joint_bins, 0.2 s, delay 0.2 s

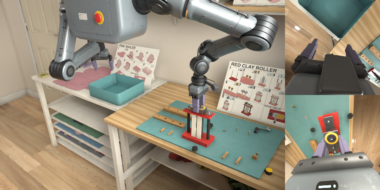R joints 44 63 -89 123 -63 -38 50, 252 -274 187, 1 0 -100, -100 -1 -1, 40. L joints -31 -4 14 137 41 -91 -24, 255 382 267, 23 12 -97, 49 -87 2, 94. Torso joints 724. Base. Camera -712 -811 783, 66 61 -43, 65 -76 -7

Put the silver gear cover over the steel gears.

127 128 128 128 129 127 128 0 128 128 128 128 128 128 128 255 128 128 128 128
